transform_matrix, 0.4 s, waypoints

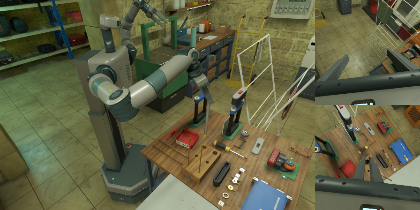R 678 -269 1214, 42 15 -90, 35 -94 1, 15. L 301 528 1427, 74 14 -66, 46 -82 34, 128. Base. Camera 630 -1055 1709, -22 80 -56, 97 23 -7
right matrix: 0.839 0.347 0.419 0.678 0.315 -0.938 0.145 -0.269 0.443 0.010 -0.896 1.214; gripper: 0.015
left matrix: 0.495 0.463 0.735 0.301 0.555 -0.820 0.143 0.528 0.669 0.337 -0.662 1.427; gripper: 0.128
base: 0.000 0.000 0.000

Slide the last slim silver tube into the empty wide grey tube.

right matrix: 0.823 0.392 0.410 0.644 0.355 -0.920 0.167 -0.118 0.443 0.008 -0.897 1.293; gripper: 0.000
left matrix: 0.496 0.463 0.735 0.301 0.555 -0.819 0.141 0.529 0.667 0.338 -0.663 1.427
